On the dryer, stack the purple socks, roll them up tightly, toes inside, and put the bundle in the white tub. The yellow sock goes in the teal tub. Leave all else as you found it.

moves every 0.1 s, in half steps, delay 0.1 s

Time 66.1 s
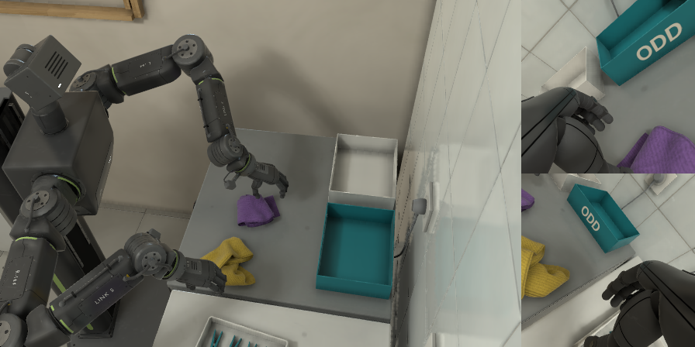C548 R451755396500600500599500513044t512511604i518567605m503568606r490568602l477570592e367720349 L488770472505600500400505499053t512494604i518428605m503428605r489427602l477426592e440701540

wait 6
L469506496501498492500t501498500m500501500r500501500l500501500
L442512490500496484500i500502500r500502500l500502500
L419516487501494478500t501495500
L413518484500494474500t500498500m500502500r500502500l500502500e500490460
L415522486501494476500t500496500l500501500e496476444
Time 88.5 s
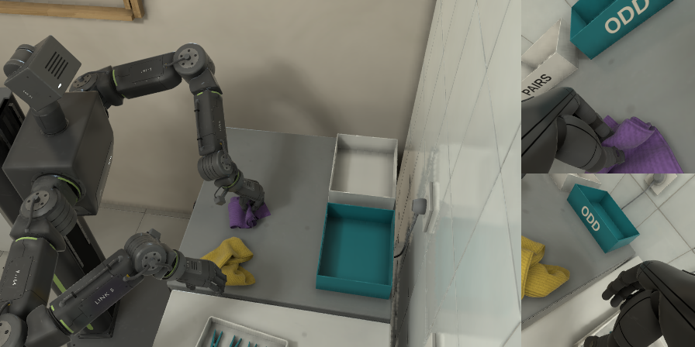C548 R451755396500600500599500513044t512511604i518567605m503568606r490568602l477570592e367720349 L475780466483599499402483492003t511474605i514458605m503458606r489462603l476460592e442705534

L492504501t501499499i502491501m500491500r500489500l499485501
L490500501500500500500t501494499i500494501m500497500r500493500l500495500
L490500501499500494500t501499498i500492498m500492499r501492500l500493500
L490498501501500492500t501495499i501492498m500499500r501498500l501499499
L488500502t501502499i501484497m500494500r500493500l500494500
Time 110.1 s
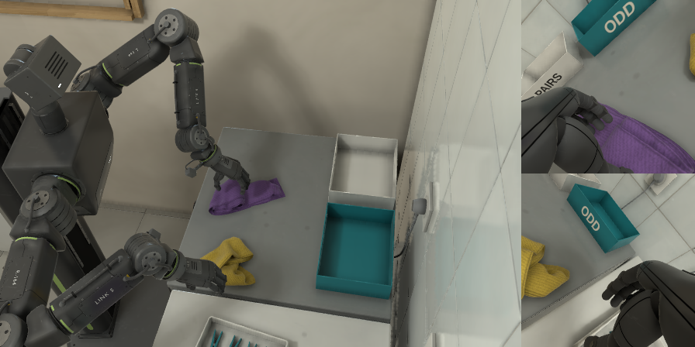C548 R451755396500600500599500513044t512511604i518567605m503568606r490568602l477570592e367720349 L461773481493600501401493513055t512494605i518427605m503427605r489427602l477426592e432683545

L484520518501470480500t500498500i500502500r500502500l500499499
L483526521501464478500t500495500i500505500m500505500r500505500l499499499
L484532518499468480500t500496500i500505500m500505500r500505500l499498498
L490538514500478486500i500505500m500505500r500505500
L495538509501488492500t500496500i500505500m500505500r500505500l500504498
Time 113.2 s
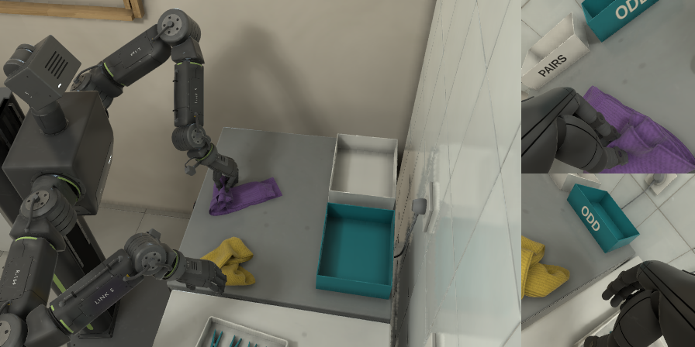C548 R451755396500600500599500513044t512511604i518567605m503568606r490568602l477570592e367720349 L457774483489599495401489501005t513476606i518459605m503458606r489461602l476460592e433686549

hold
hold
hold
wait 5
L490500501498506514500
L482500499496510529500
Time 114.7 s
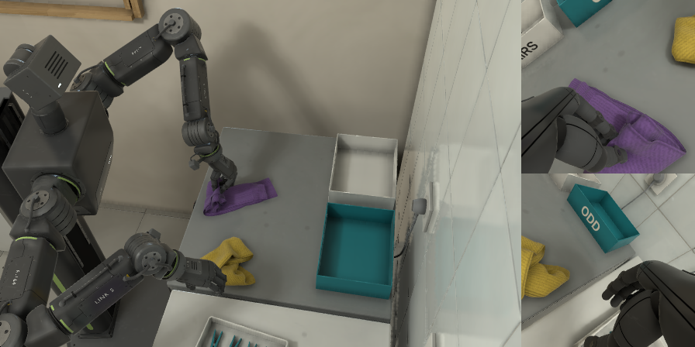C548 R451755396500600500599500513044t512511604i518567605m503568606r490568602l477570592e367720349 L452774482461592494408462511005t514474606i517457606m503458606r489461602l476460592e433691554

L522518497497498547500
L538522497500496544500
L546522497502498542500
L546522499501500538500
L545520502502500530500e521548463
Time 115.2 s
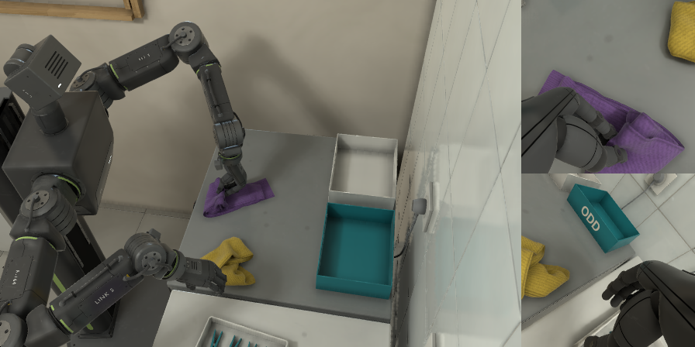C548 R451755396500600500599500513044t512511604i518567605m503568606r490568602l477570592e367720349 L457778481434575493425435510005t514474606i517457606m503458606r489461602l476460592e439703551

L529516502501500520500
L514508502
hold
hold
hold
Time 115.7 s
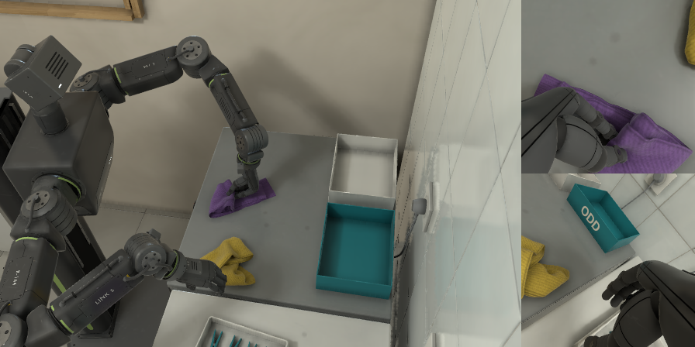C548 R451755396500600500599500513044t512511604i518567605m503568606r490568602l477570592e367720349 L462780481426567493433426510004t514474606i517457606m503458606r489461602l476460592e440707548

hold
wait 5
L502504502503498506500
L505508503505496509500
L507510503508494513500
L508510503508496511500
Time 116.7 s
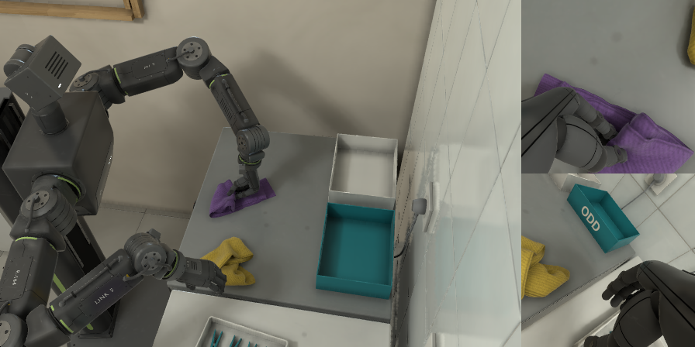C548 R451755396500600500599500513044t512511604i518567605m503568606r490568602l477570592e367720349 L463781481424565493434425509004t514474606i517457606m503458606r489461602l476460592e441708547

L511508505507496509500
L513508506507498505500
L515506508506498501500
L515506508
hold
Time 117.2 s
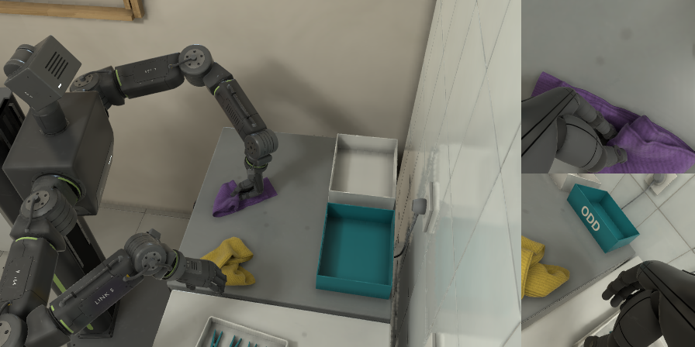C548 R451755396500600500599500513044t512511604i518567605m503568606r490568602l477570592e367720349 L466782482421561495439421502004t513474606i517457606m503458606r489461602l476460592e442711542

hold
hold
hold
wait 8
L498498502500500488500
L498496500500500474500t501481494i500509497m500504498r500499500l500499500
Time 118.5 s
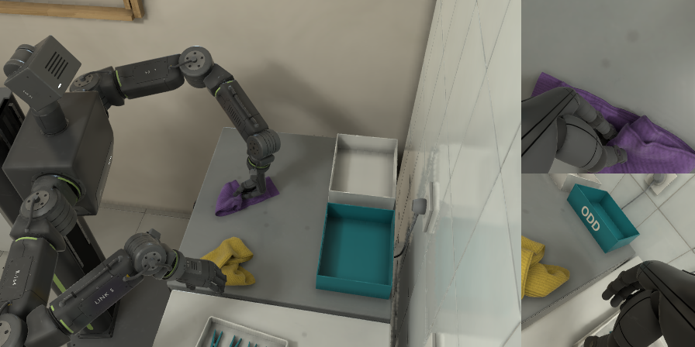C548 R451755396500600500599500513044t512511604i518567605m503568606r490568602l477570592e367720349 L467783482421561495438421502004t513474606i517457606m503458606r489461602l476460592e442711542

L498494500501500464500t500490497i501500499m500497499r500493500l501495500
L496494501502500459500t499493499i501497500m500496500l499492501e488450514
L496492503500500460500t499500499i501493499m500490499r500488501l500489500
L498494502500502460500t499494499i500496499m500497500r501497500l500495500
L498496500500502460500t499499498i500489498m501492499r501494500l501495499
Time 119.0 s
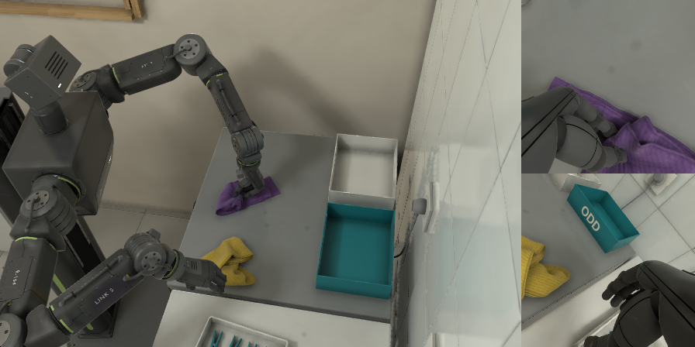C548 R451755396500600500599500513044t512511604i518567605m503568606r490568602l477570592e367720349 L467783482442581496419442501011t513474605i518452606m503451605r489450603l476450592e439702546

L500496500502502459500t500496499i500494498m501496500r500499499
L500496502502502459500t500503498i500491498m501491499r500493500l500493500e490470499
L500498502502502459500t500502498i500498500m500497500r500496500l500495500e492482503
L500498502502502459500t500508498i500495501m499494500r500492500l500491500e497496508
L500496500503502461500t500507499m499497501l500494500e499504510
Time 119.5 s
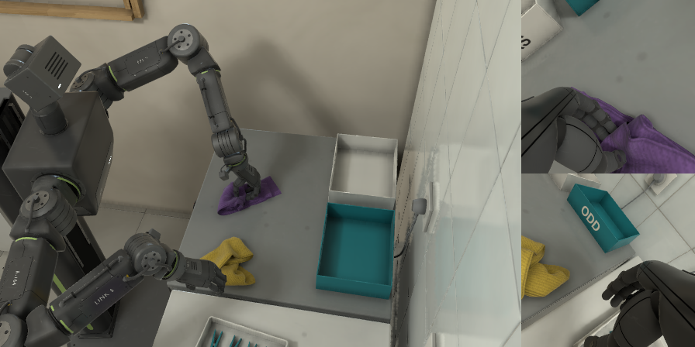C548 R451755396500600500599500513044t512511604i518567605m503568606r490568602l477570592e367721349 L468782483468595498405468502022t512478603i518443604m504443605r490444602l477443592e437696546

L498488500501500464500t500512500i500493501m500492501r500491500l500491500
L496478499501500465500t500508500i500496500m500496500r500495500l500496500
L492466501502500469500t500510500i500494500m500493500r500493500l500494500
L488458500502500473500i500497500m500497500r500497500
L486454502503500475500t501506500i500495500m500495500r500495500l500495500
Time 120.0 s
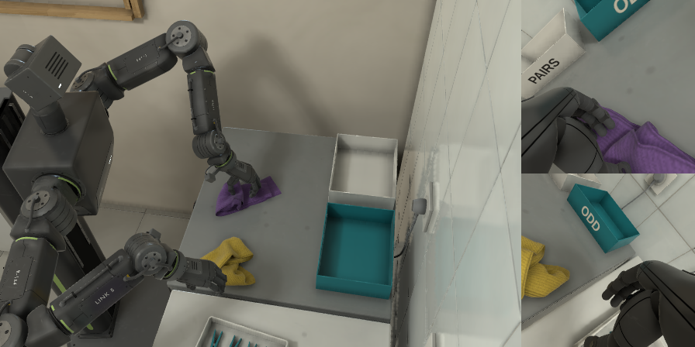C548 R451755396500600500599500513044t512511604i518567605m503568606r490568602l477570592e367720349 L469778482491600499400491502044t512491603i518435605m503435605r489434602l477433592e436693548

L488454502501500478500t500500501l500496500
L490466501500500484500t500498501
Lt500497501
hold
hold
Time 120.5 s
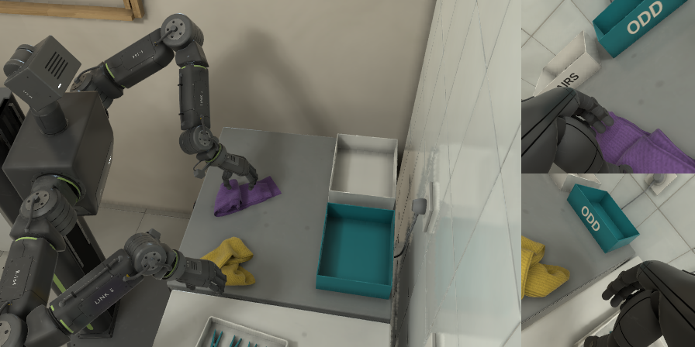C548 R451755396500600500599500513044t512511604i518567605m503568606r490568602l477570592e367720349 L467772482501600500400501502047t512491604i518432605m503432605r489431602l477429592e434689548

hold
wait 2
L474506500502494488500t500501500i500498500m500498500r500498500l500499500
L451510497503488475500t500502500i500497500m500497500r500497500l500498500e508498456
L433514495503484465500e512502432
L428516494501482462500t500502500l500498500e509492406
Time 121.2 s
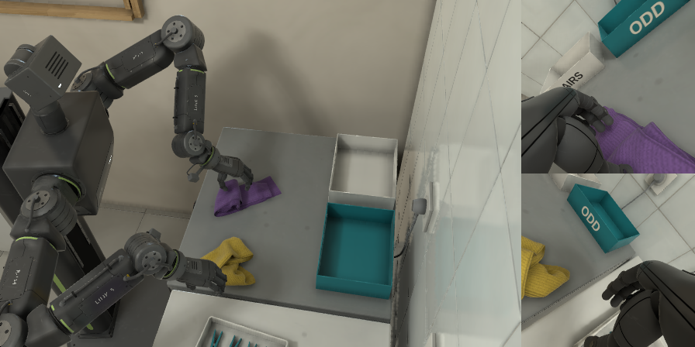C548 R451755396500600500599500513044t512511604i518567605m503568606r490568602l477570592e367720349 L463773482509600501400509498049t513491604i518430605m503430605r489429602l476428592e435689546

L435522495501484465500e499480383
L449530495500488474500l501500500e488474370
L467540499502492484500e488488391
L484544502t500498500i500502500m500502500r500503500l500503500e495508422
L497540505501498494500t500494500i500503500m500501500r500506500l500507500e501516449
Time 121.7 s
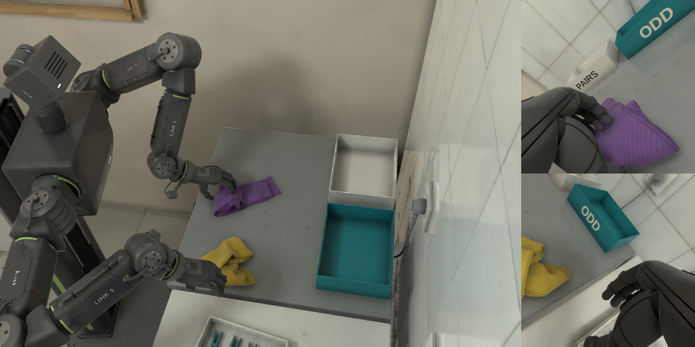C548 R451755396500600500599500513044t512511604i518567605m503568606r490568602l477570592e367720349 L453779481529596503405529489051t513492604i518429605m503429605r489428602l477427592e435686524

L503530504t500497500m500502500r500502500l500502500e498514460
L505516503501500494500i500501500m500501500r500505500l500504500e495506466
L504508501501500492500t500495500i500504500m500502500r500505500l500503500e493500469
L507508503501500490500t501490499i500506500m500504500l500504500e491500465
L508508503501500490500e491502465
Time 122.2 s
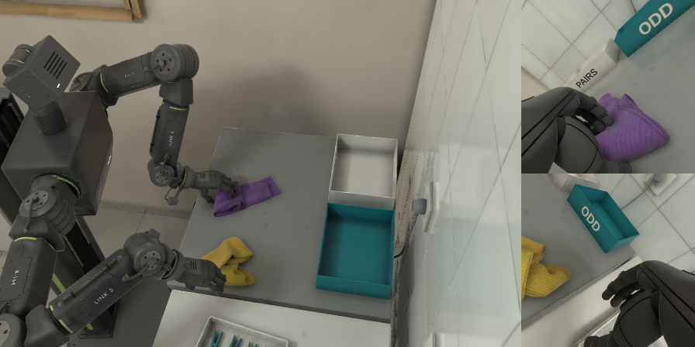C548 R451755396500600500599500513044t512511604i518567605m503568606r490568602l477570592e367720349 L454783481534594504407534489040t513485604i518433605m503432605r489435602l477434592e433687514

L508506503501500492500t501487498i500508499m500505499r500504500l500503500e492502473
L507502503t501489498i500509499m500505499r500505500l500504500
L507500503i500508499m500505499r500505500l500505500
L507500503t500494499i500507499m500505500r500505500l500504500
L507500503t500495499i499507499m500504500r500504500l500504500
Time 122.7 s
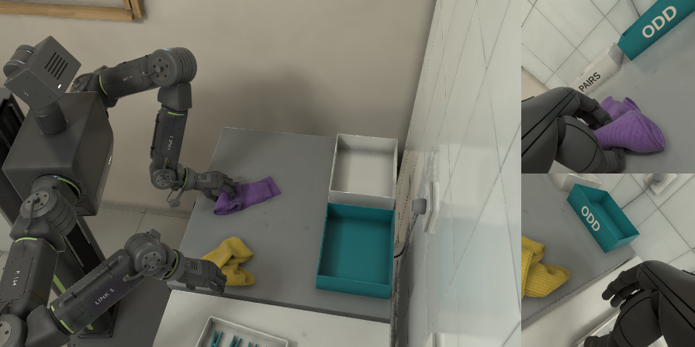C548 R451755396500600500599500513044t512511604i518567605m503568606r490568602l477570592e367721349 L456783481537593504408537489020t514472602i518440605m503438604r489440602l477439592e432687511

L507498503i499507499m500504500r500504500l500503500e506504511
L507498503t500495499i500507499m500504500r500504500l500503500e508506517
L507498503t500495499i500506499l500503500e508506517
L507500503m500503500r500503500e508506517
L505500503t500495499i500505499m500503500r500503500l500503500e508506517
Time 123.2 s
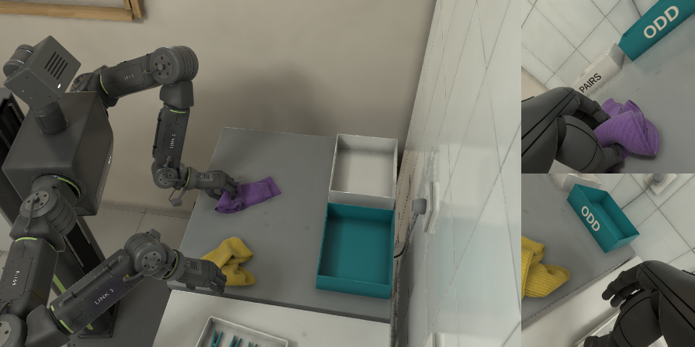C548 R451755396500600500599500513044t512511604i518567605m503568606r490568602l477570592e367720349 L457783481537593505408538489012t514469602i518445604m503444604r489445602l477444592e433687513

L505500503500500502500t500495499i500506499
L503498504499500504500t500494499m500502500r500502500l500502500
L502494502498500512500t500494498m500502500r500502500l500502500e507500537
L502490502495498523500t500493498i499506499m500503500r500503500e509498563
L507484503495496533500l500502500e505488578
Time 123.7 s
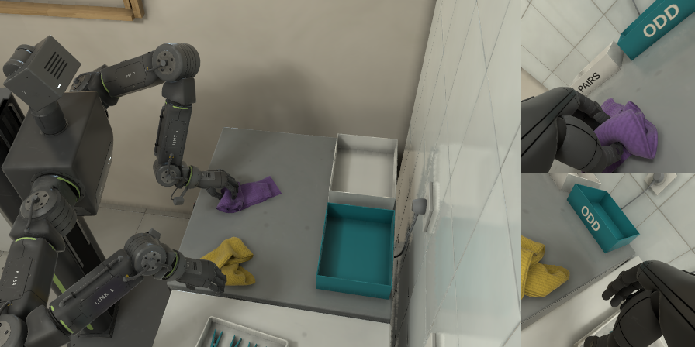C548 R451755396500600500599500513044t512511604i518567605m503568606r490568602l477570592e367720349 L458782481532595504406532489009t514468602i518447604m503446605r489448603l477447592e435687519

L507480505492496542500t500493498e503490594
L507476503490498546500i500506498m501503499r501502499l500502500e505504604
L507476503489498548500t500492497i500507498r501502499e507520608
L511476505489496548500m500503499e503522594
L515478506488496546500r500502500
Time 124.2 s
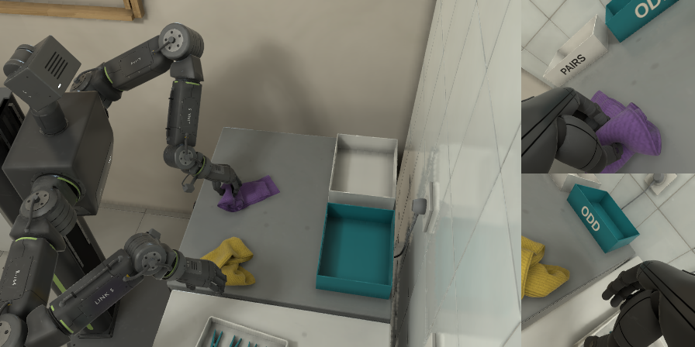C548 R451755396500600500599500513044t512511604i518567605m503568606r490568602l477570592e367720349 L459779482504600500401504485007t514468603i517449604m504448604r490450602l476450592e435687535

L517482506486496546500
L517484506486496546500t500491497l500501500
L517484506486496546500
L517486508486496544500m500503500
L513490506488496532500r500501500
